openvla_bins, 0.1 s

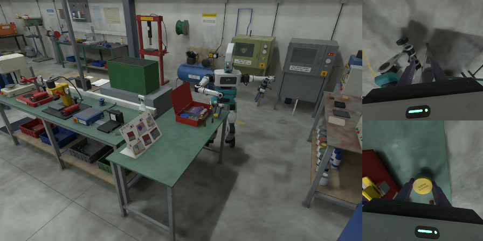R 411 -54 2477, -15 91 39, 58 40 -71, 59. L 906 -247 2561, -29 80 53, -20 49 -85, 50. Base. Camera 1219, 0 -87 -50

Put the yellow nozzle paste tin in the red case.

128 124 125 128 128 128 97 128 128 128 128 128 128 99 128 128 128
